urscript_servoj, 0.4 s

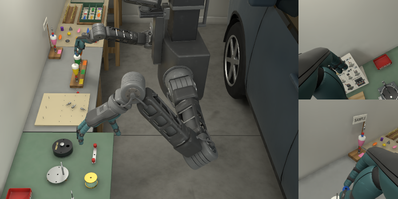R joints -9 48 13 127 20 -87 89, 487 -460 223, 41 18 -89, 39 -92 0, 2, tips 16 34 125, 16 59 126, 7 44 69, -10 41 62. L joints -13 86 63 104 90 -104 10, 382 529 551, 0 0 -100, -100 0 0, 96, tips 15 12 123, 21 -106 124, 4 -106 125, -13 -107 122. Torso joints 452. Base. Camera 375 1339 1389, -14 -75 -65, -99 15 4
servoj([-0.1515, 0.8346, 0.2340, 2.2082, 0.3415, -1.5099, 1.5590]) # right
rq_move(250) # right
set_thumb([0.016, 0.034, 0.125]) # right
set_index([0.016, 0.059, 0.126]) # right
set_middle([0.007, 0.044, 0.069]) # right
set_ring([-0.010, 0.041, 0.062]) # right
servoj([-0.2216, 1.4955, 1.0996, 1.8103, 1.5778, -1.8068, 0.1761]) # left
rq_move(0) # left
set_thumb([0.015, 0.012, 0.123]) # left
set_index([0.021, -0.106, 0.124]) # left
set_middle([0.004, -0.106, 0.125]) # left
set_ring([-0.013, -0.107, 0.122]) # left
set_torso([0.452])
set_base([0.000, 0.000, 0.0000])

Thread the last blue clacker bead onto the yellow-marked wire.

servoj([-0.0863, 0.8288, 0.1521, 2.1655, 0.3092, -1.5034, 1.5774]) # right
rq_move(255) # right
set_thumb([0.016, 0.039, 0.124]) # right
set_index([0.017, 0.054, 0.124]) # right
set_middle([0.007, 0.044, 0.070]) # right
servoj([-0.2214, 1.4947, 1.0999, 1.8111, 1.5778, -1.8074, 0.1765]) # left
set_base([0.000, 0.000, 0.0001])
